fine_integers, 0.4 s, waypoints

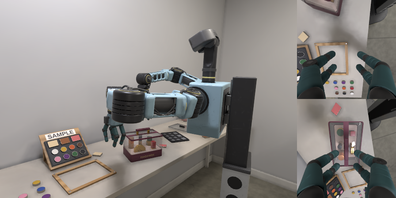R 400 19 231, -2 1 -100, -84 54 3, 34, tips 19 -25 131, 19 25 131, -19 25 131, -19 -25 131. L 403 280 171, 3 -2 -100, -95 31 -3, 50, tips 18 33 131, 19 -34 131, -19 -33 131, -19 33 131. Base. Camera -129 924 497, 48 -87 -15, -87 -49 3
40006,1886,23096,14970,-27459,-362,3436,1854,-2520,13095,1857,2536,13102,-1857,2517,13069,-1857,-2497,13140,40263,27992,17136,-18458,25301,-464,5013,1799,3267,13056,1857,-3366,13113,-1857,-3268,13059,-1857,3278,13098,0,0,0

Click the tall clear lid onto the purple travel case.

done
